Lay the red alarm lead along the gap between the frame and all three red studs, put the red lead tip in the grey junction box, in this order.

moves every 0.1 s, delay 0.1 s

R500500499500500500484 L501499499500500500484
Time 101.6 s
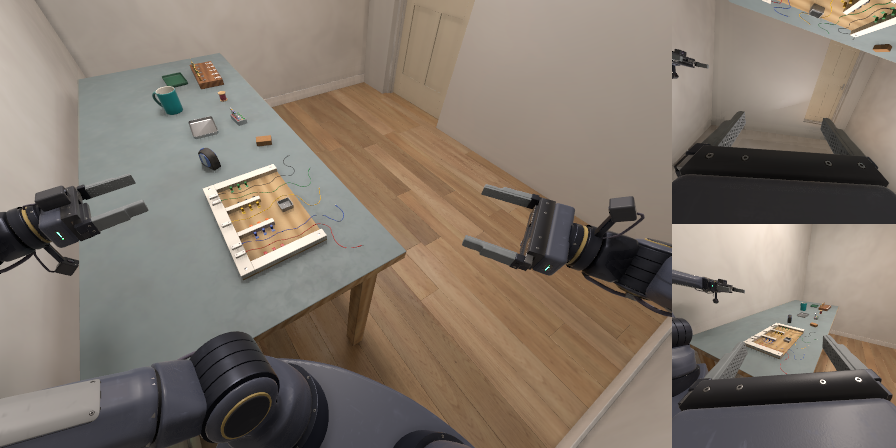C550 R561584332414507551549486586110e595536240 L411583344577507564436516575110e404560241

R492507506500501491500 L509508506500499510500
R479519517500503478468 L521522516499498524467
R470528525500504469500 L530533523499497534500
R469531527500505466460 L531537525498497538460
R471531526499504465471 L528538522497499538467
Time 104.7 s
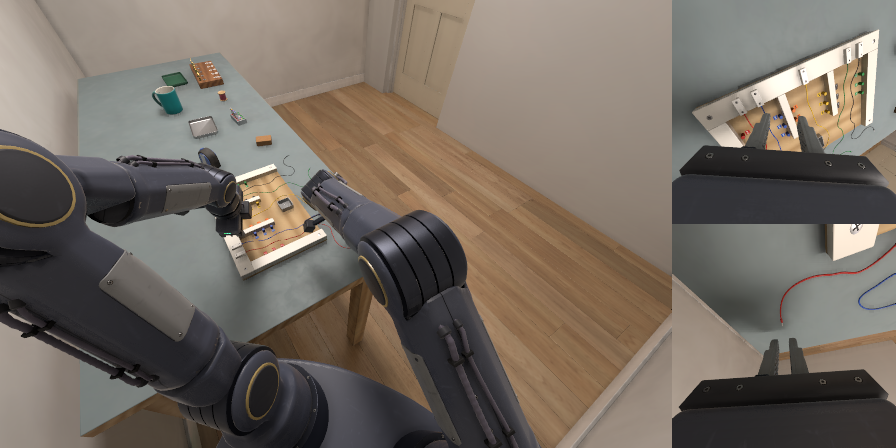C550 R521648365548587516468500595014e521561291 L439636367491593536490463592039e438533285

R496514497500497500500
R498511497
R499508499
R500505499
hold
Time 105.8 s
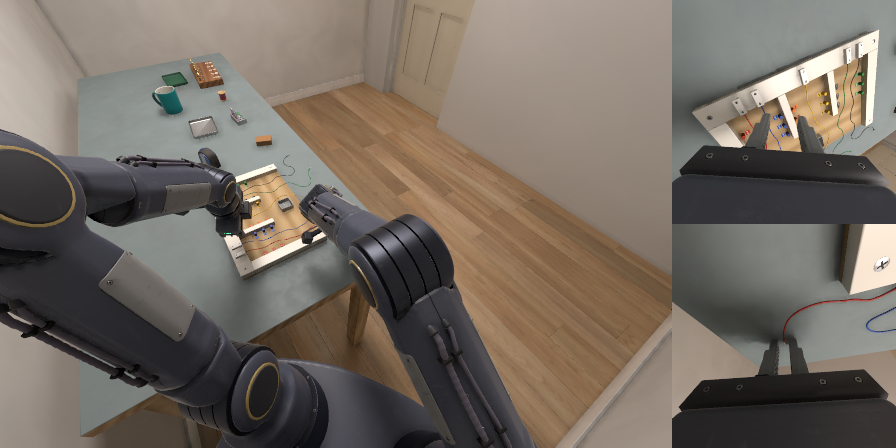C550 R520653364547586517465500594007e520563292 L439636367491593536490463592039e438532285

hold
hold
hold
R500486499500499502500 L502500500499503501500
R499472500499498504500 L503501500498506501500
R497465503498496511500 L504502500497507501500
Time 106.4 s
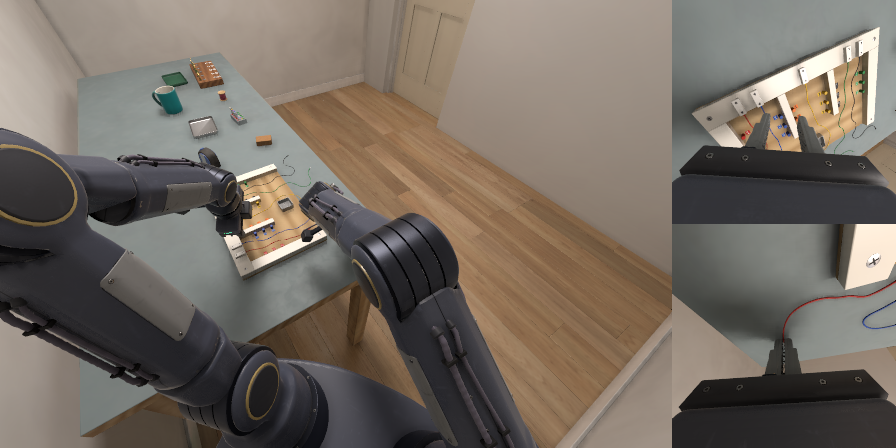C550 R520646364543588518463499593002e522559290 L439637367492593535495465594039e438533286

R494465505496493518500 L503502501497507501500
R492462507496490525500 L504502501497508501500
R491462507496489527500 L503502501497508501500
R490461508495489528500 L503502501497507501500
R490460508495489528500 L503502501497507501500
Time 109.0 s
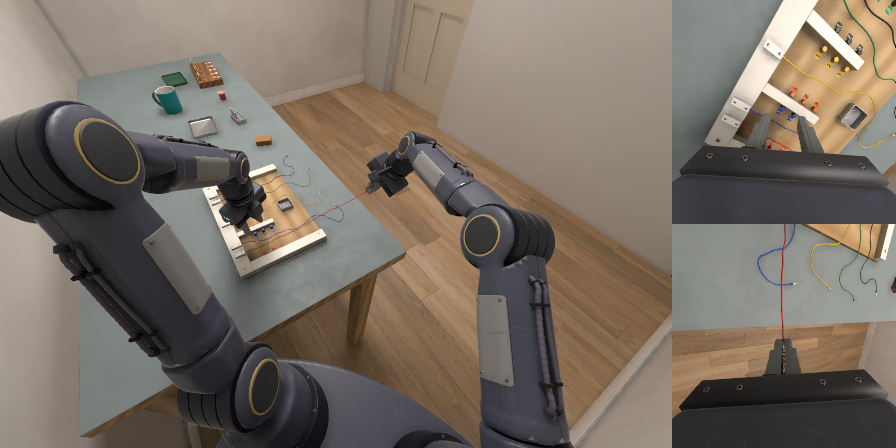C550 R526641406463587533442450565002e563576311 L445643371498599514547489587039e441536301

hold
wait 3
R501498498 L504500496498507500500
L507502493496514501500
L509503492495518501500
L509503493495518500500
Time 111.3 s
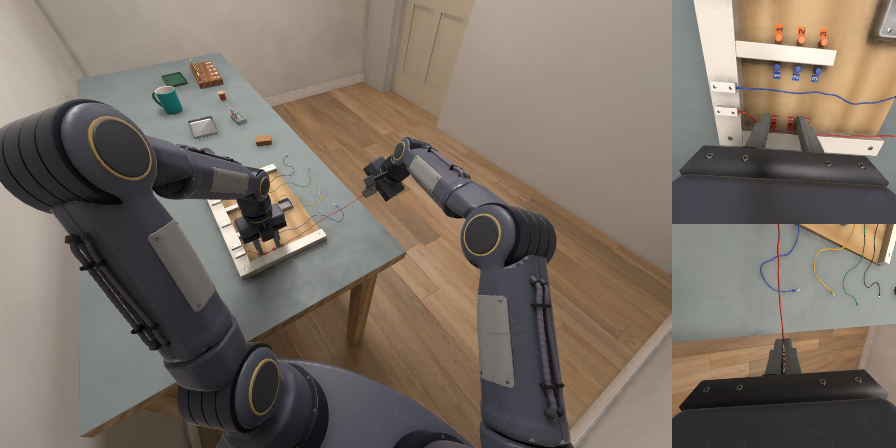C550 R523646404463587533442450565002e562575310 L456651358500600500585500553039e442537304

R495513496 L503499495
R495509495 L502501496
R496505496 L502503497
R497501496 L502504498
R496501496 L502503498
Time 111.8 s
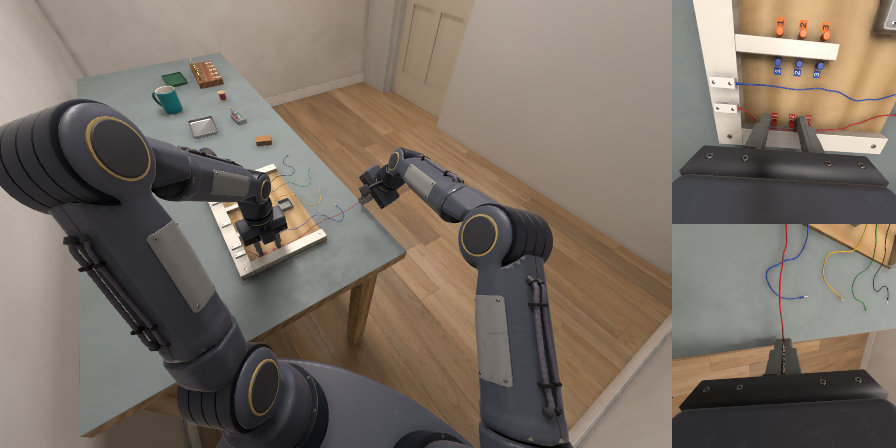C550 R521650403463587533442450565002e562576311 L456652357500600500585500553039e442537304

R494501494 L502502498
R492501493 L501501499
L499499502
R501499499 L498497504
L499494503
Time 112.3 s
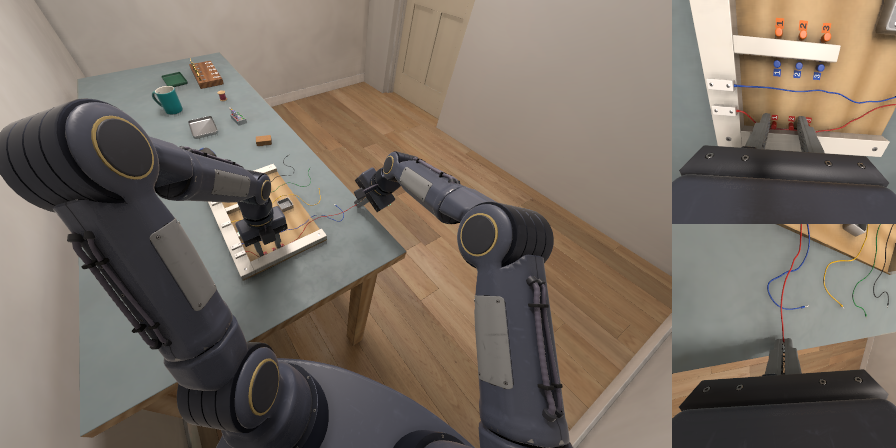C550 R518651401463587533442450565002e561574310 L456652358500600500585500553039e442538305

L501493499
R498499498 L502494495
R496499497 L503498494
R497499497 L503501495
L502503497
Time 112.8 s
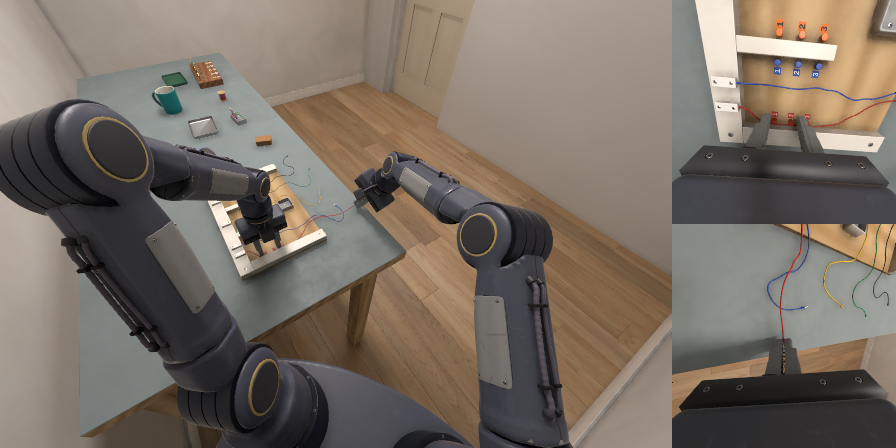C550 R517651401463587533442450565002e560574310 L457651357500600500585500553039e442537303

L501504498
L500504500
R503499500 L498502503
R505499501 L496497506
R504499501 L494489508
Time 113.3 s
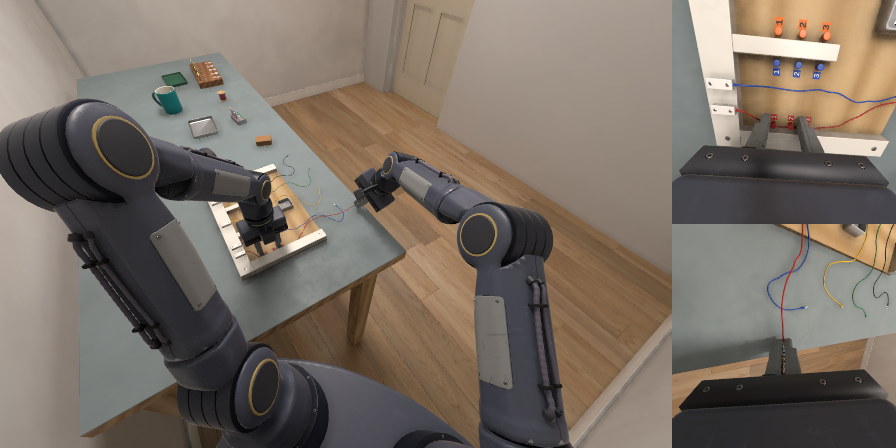C550 R518651401463587533442450565002e561574310 L456652358500600500585500553039e442538305

R502499500 L493482510501499500500
L491482512502494500500
L490486513503490500500
L488489514504487500500
L487490515505486500500
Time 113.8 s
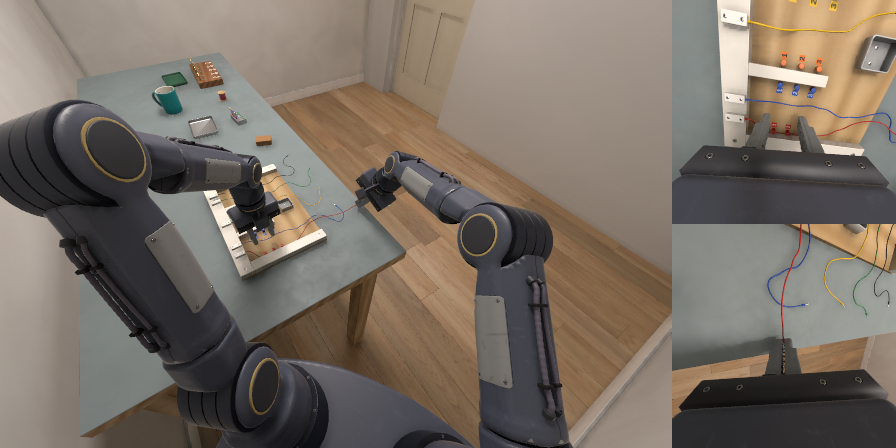C550 R519651402463587533442450565002e561575310 L451645365500600503577498563039e441537303

L486491515506485501500
L487491514505486501500
L493494508503491500500
L498497502
hold
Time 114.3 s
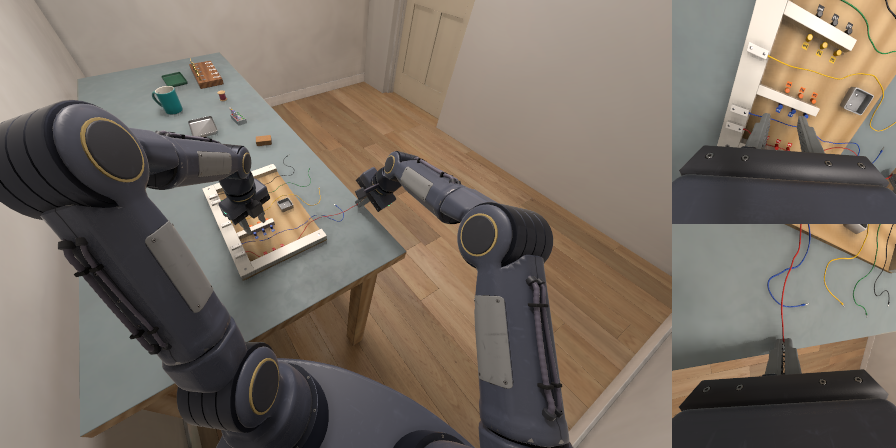C550 R519651402463587533442450565002e561575310 L446642371498600510564494576039e441537302

hold
R494497501504491491500 L494496497500489493500
R487496502507481482500 L488492495500478486500
R482495503509477477500 L483490495500472483500
R484496503509477477500 L485490495500472482500
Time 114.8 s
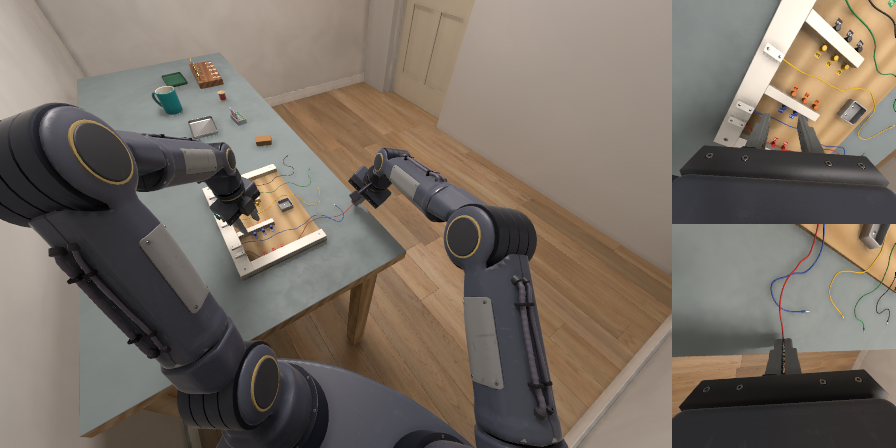C550 R514650403474590534421460546002e553576311 L441639370512599511541485590039e438536299

R485495504509478478500 L485490496500472482500
R485495504508477478500 L484490496499472482500
R485494504508478478500 L484489496499473482500
R485495504509478478500 L485489497500473482500
R483494504509477477500 L484489496500472482500
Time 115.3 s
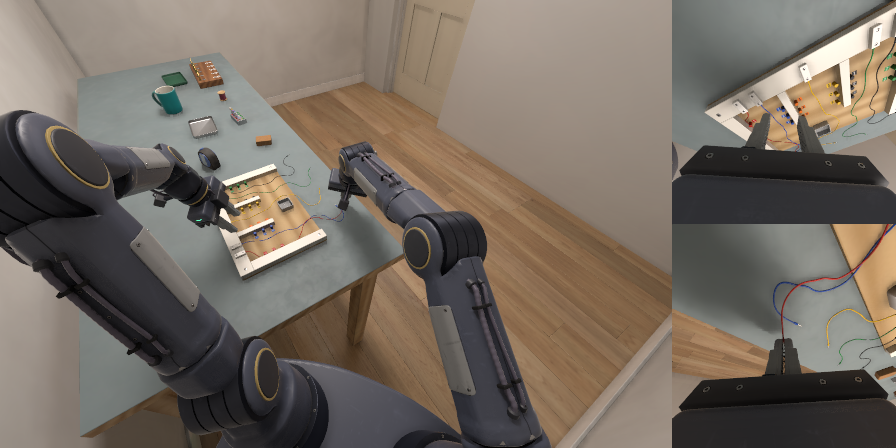C550 R506647405495591541400493504002e538578309 L433634368535591523486481597039e435536295

R484493505509478478500 L485490497499474484500
R484494505508478478500 L490493498500484490500
R484493506509477478500 L497496499500494496500
R483493505509477478500
R482492505509478478500 L501499499
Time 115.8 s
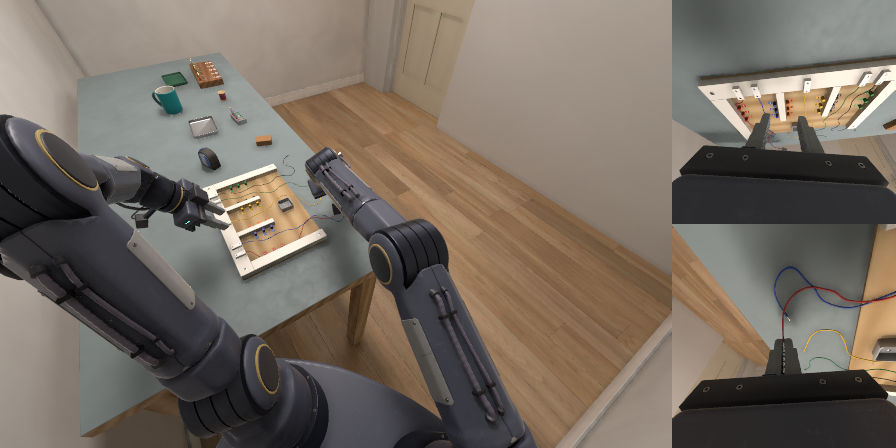C550 R497644409510582557413535466002e526581306 L429632368542585532459486590039e435536293

R482493504508478479500
R482494504508477480500
R481494502507475483500
R479496499505473485500
R479498496504471488500
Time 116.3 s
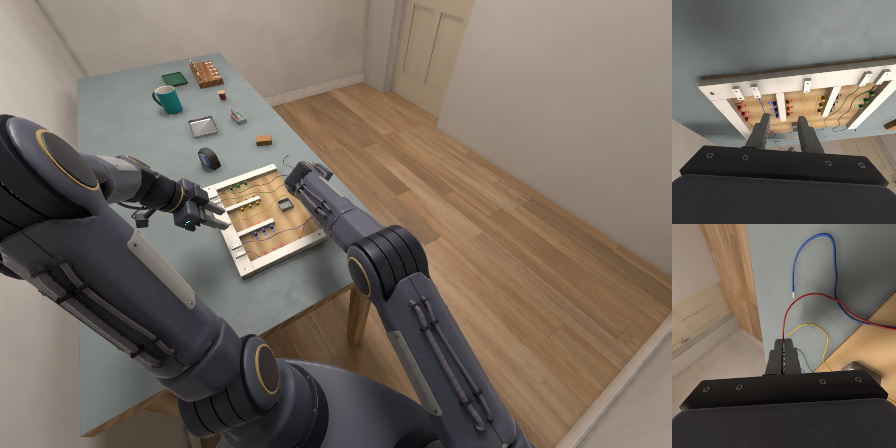C550 R487642411507570571452565441002e520580303 L429632368542585532460486591039e435536293

R478500494503469490500
R478500493501469491500
R478501492501469492500
R477501492501468491500
R477502491501469491500
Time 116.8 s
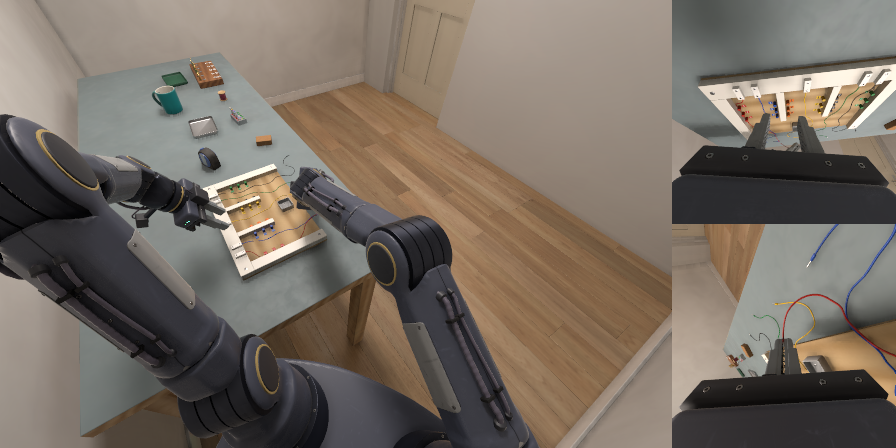C550 R475643407479569569502571430002e529576306 L429632368542585532460486591039e435536293

R477502490499471490500
R476504489498474487500
R473505489497478484500
R473506488497482484500
R484503491498489490500
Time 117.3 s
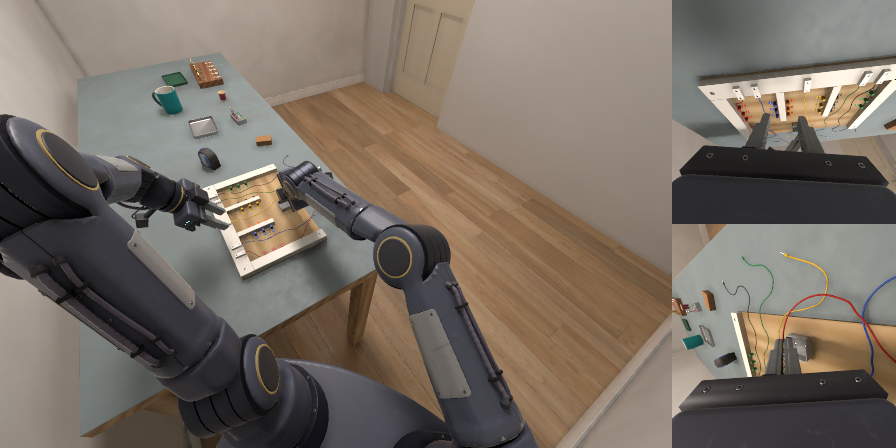C550 R461645402469578554548562438002e528588310 L429632368542585532460486591039e435536293

hold
R501499499500499499500
hold
hold
hold
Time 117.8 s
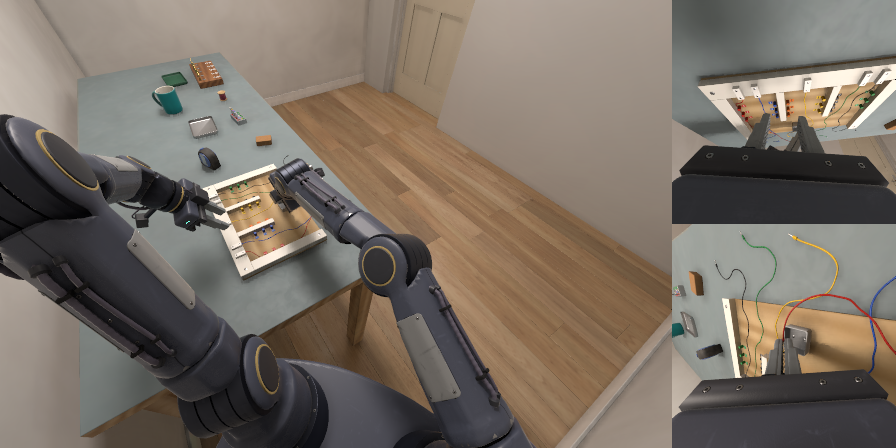C550 R460646402470580552553559439002e526590309 L429632368542585532460486591039e435536293

hold
hold
L500500498
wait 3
R501502498
R501505498
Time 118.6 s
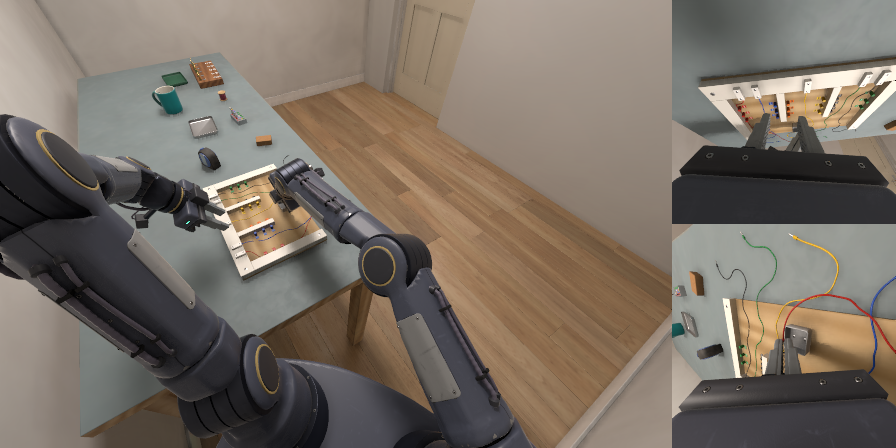C550 R460646402470580552553559439002e526590309 L429632368542585532460486591039e435536293

R501506498
R501507498
R501507498
R501506498
hold
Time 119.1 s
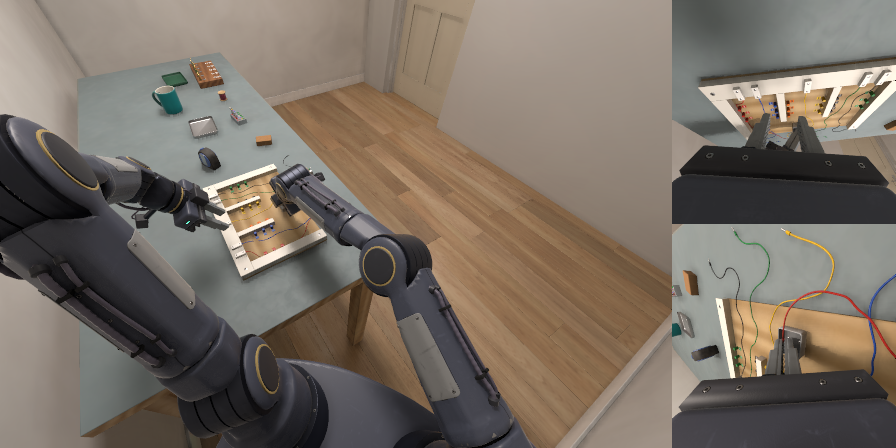C550 R460650401470580552553559439002e526591310 L429632368542585532460486591039e435536293

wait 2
R501499498500500500510
R501499499500500500507
R501499499
hold
R500499498
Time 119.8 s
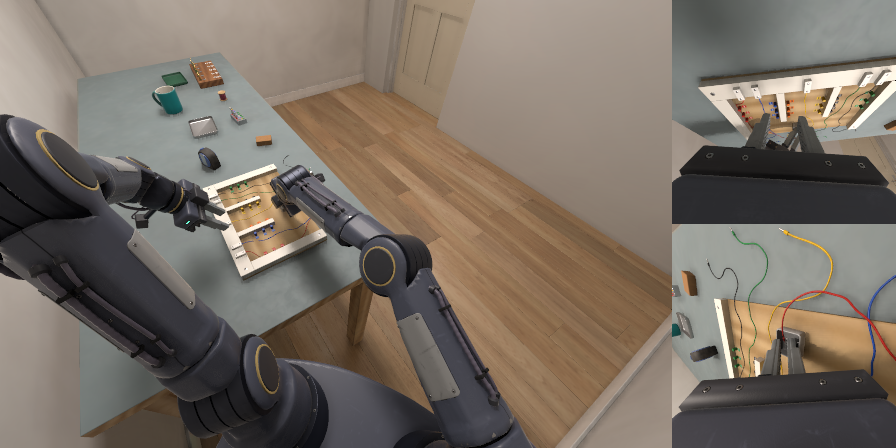C550 R460650401470580552553559439011e526591310 L429632368542585532460486591039e435536293

hold
R501496497
R504491494
R505485490
R505482487499500500500
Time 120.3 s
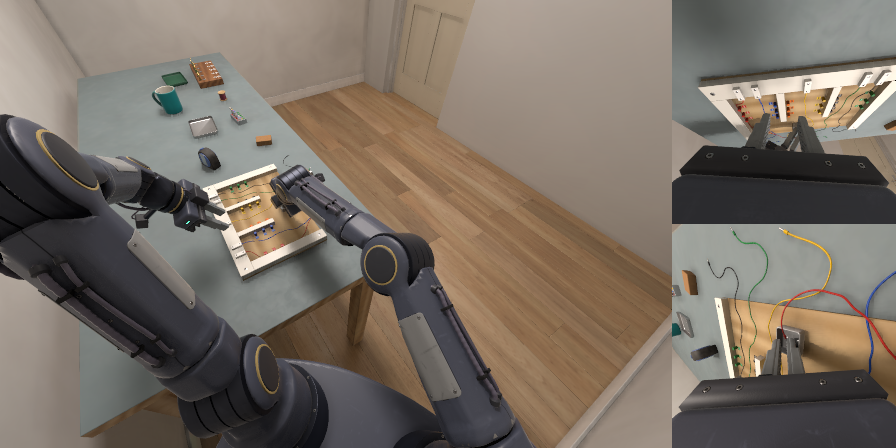C550 R461648400470580552553559439008e528586309 L429632368542585532460486591039e435536293

R503478483498500500508
R503474477497501500500
R502470471495501499515
R501467467494500499500
R500466466494500499522
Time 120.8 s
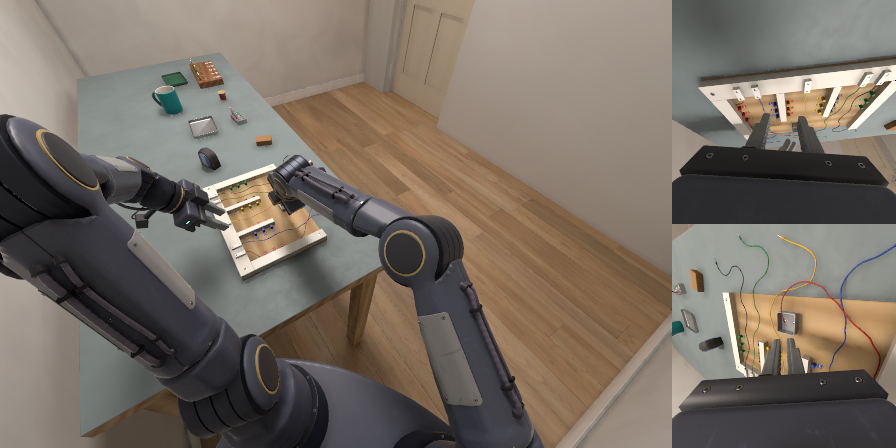C550 R462635389471583548553556436015e533571304 L429632368542585532460486591039e435536293

R500465466494501499500
R500473473495501499500
R500486486497500500500
hold
hold
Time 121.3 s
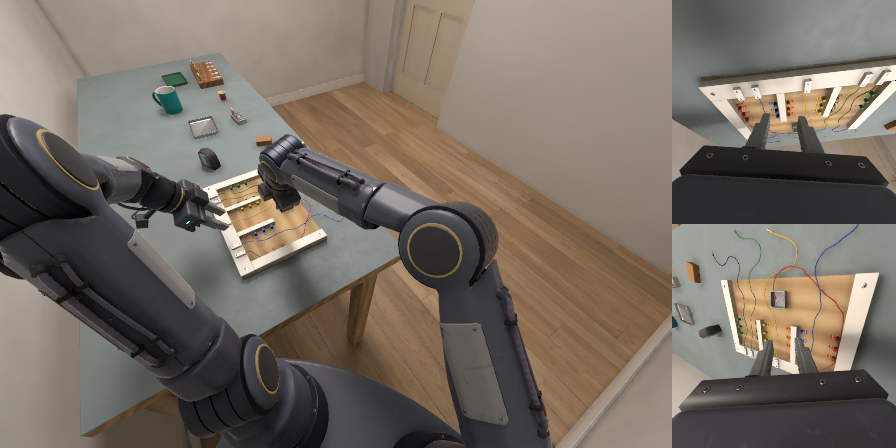C550 R462623377472587542553550431030e536563300 L429632368542585532460486591039e435536294

hold
R517500487503491495507e519489497 L509502507498499503495
R534500477506483490515e536477491 L517505516495497506491
R543499473507479488500 L522506520494497507500
R542500472507479487521 L520506519494497507494
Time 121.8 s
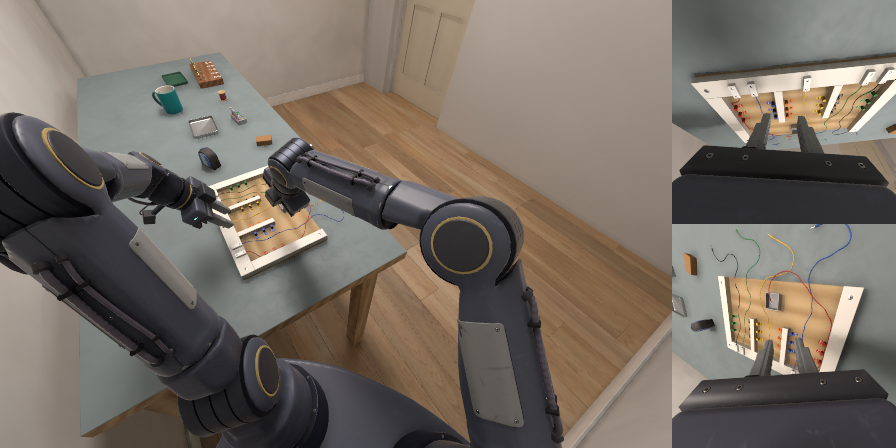C550 R471623372474587542567548443039e547555296 L433633372537588528458489590030e436536297

R541501472507479487500 L519507519494497507500
R542501472507479487508 L520507519494497508495
R542501473507479487500 L521506519494497508500
R539501475507480488500 L521506519494497507495
R524500484504488493500 L520506519494497507500
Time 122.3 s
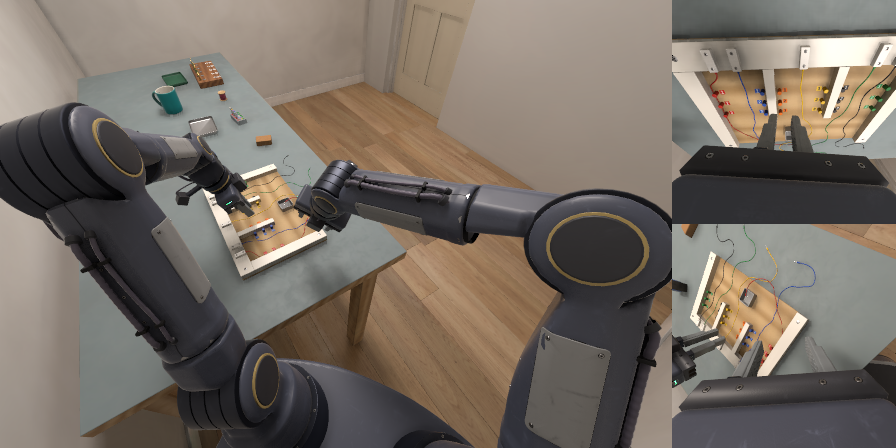C550 R493624358477587545592535480060e566545285 L443638383524595519455494589015e441539308

R509500493501496497500 L520506519494497507495
L520506519494497507500
L521506519494497507500
L521506519494497508500
L520506518494497507491
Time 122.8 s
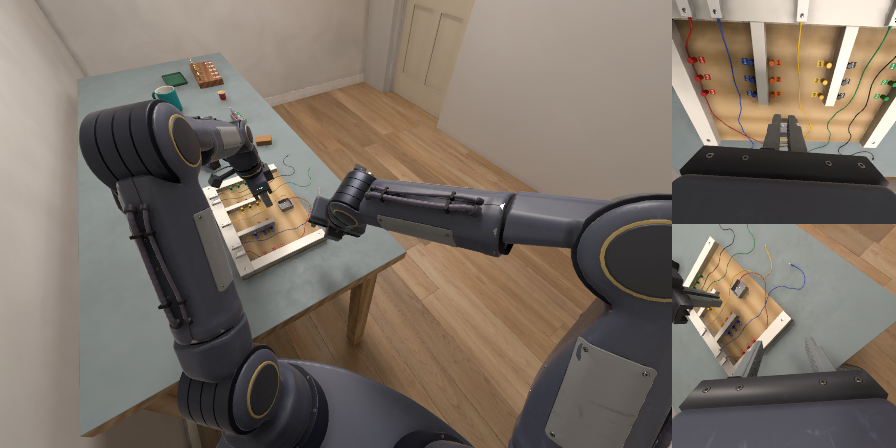C550 R497624355478587545594531488060e567544284 L455642395509599507450498587009e451545322

R500499499 L521506518494497507500
L519505517495497507500
L513503511
hold
L500499499500500500500
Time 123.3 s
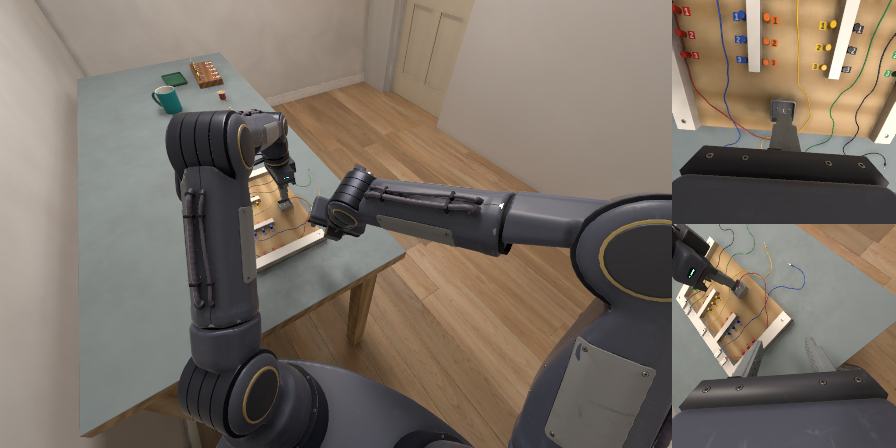C550 R496624355478587545594531487060e567544284 L462644402500600500447500585000e460552330

hold
hold
hold
hold
L500503498
L500508498
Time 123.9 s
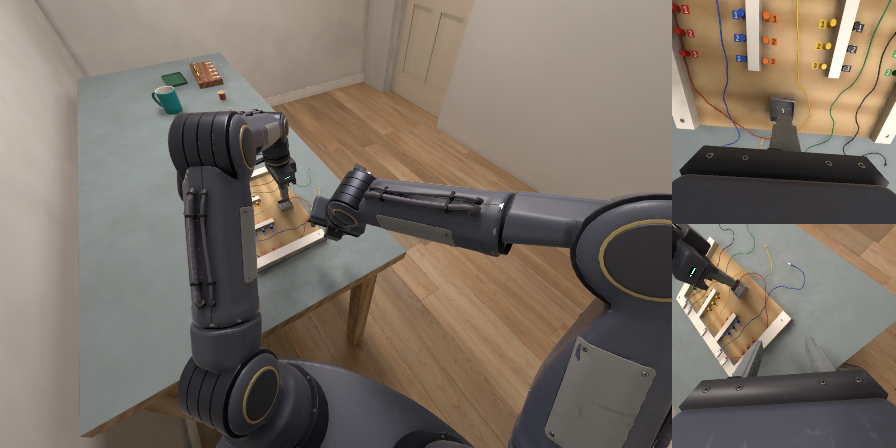C550 R497624355478587545594531487060e567544284 L462645402500600500447500585000e460552331

L501511498
L501511498
L501511498
L500510498
L501506499
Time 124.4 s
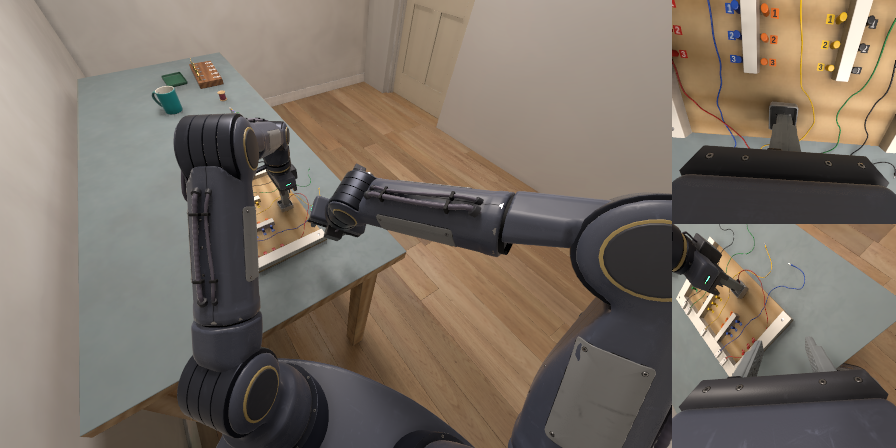C550 R497624355478587545594531487060e567544284 L462651401500600500447500585000e461554333

hold
L501499499
hold
hold
L500494499
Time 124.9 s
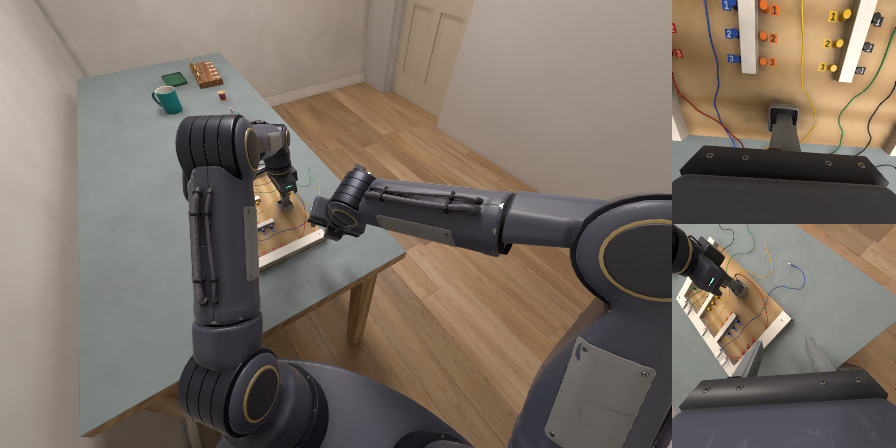C550 R497624355478587545594531487060e567544284 L462652401500600500447500585000e461554333

L500488499
L499485497
L497485495502500499510
L491486490504501497509
L485485484506502495521
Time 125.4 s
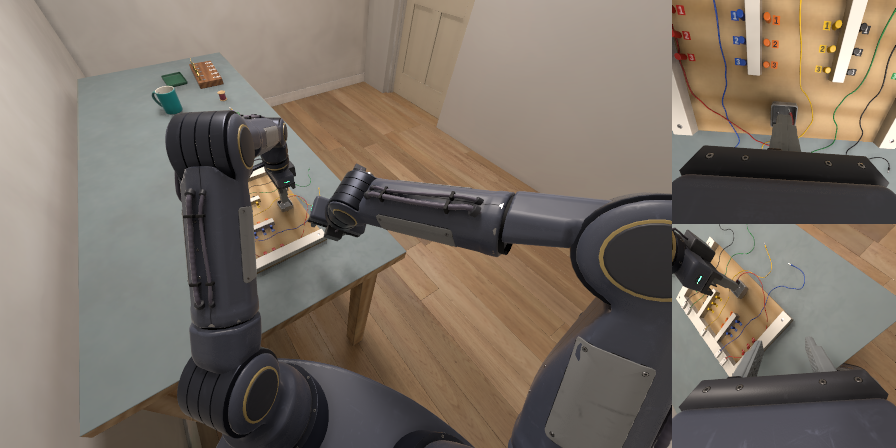C550 R496624355478587545594531487060e567544284 L460645400502600503448499585000e458550328

L479485476508503493500
L476485472510503491531
L473484469511503490500
L471484469511504490539
L471484468511504490500
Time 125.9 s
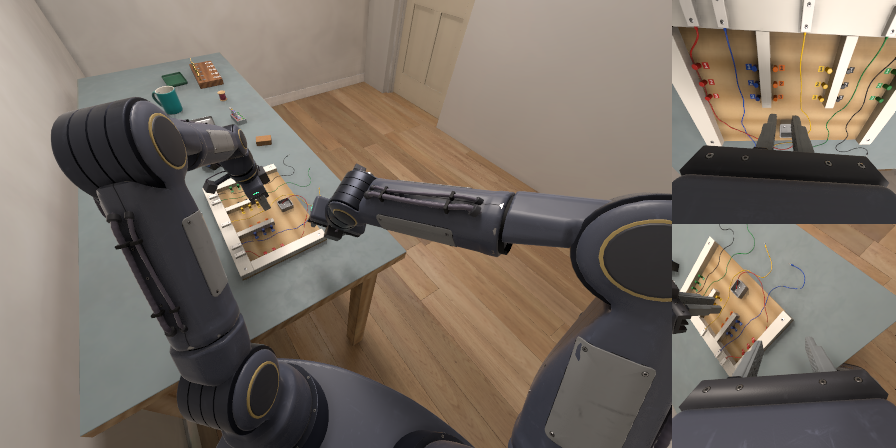C550 R497624356478587545594531487060e567544284 L446637384520596522453490587042e443539308

L471484468511504490525
L472484468511504490500
L473485470510504491500
L483489481507502494500
hold
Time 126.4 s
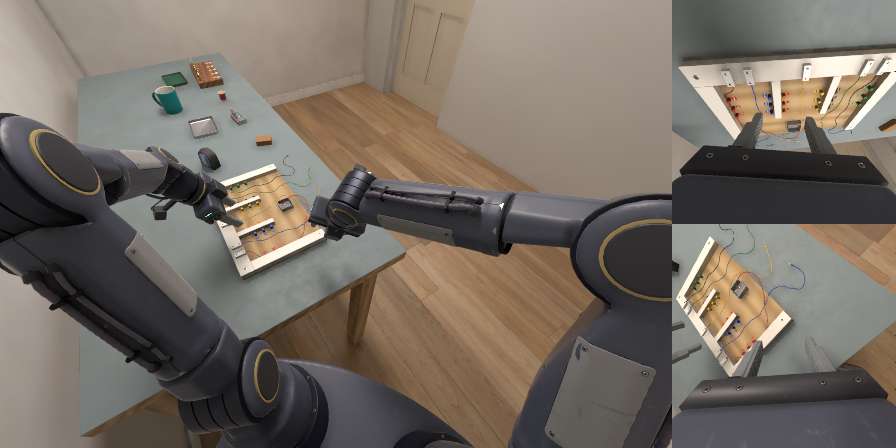C550 R497624356478587545594531488060e567544285 L434630372534587535455482587060e436534291

L501500499
hold
hold
hold
hold
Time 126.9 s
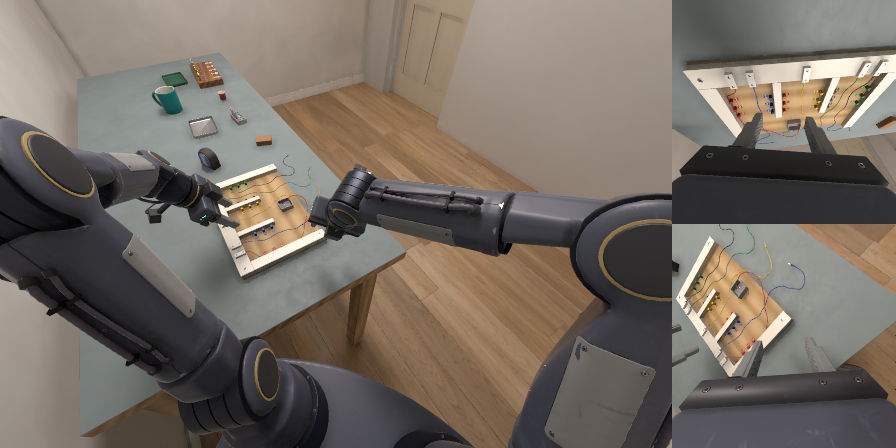C550 R497624356478587545594531487060e567544284 L434631371535587535455482588060e436534291

hold
hold
hold
hold
hold
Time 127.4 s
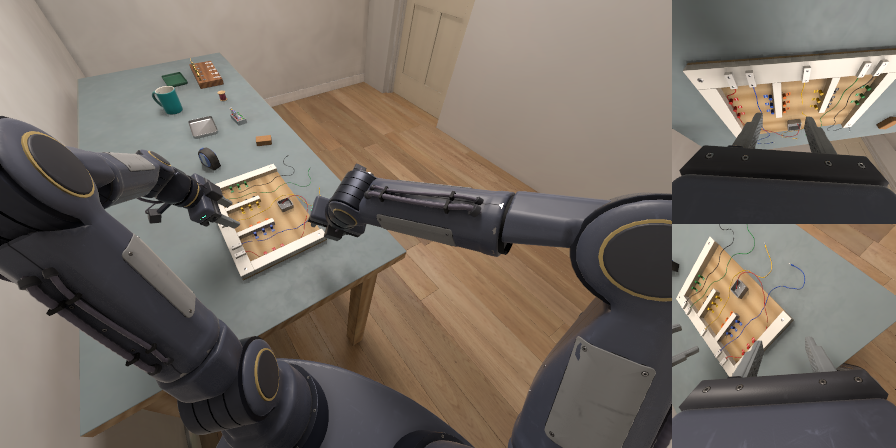C550 R497624356478587545594531487060e567544284 L434631371535587535455482588060e436534291

done
